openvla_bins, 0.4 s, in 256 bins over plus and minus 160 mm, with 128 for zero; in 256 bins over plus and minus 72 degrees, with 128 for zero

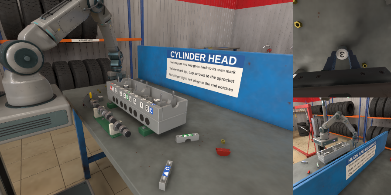R -193 -60 1118, 2 94 35, 82 -21 53, 31. Base. Camera 1156, -1 -94 -34

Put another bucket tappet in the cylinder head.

129 101 115 128 128 128 50 128 128 128
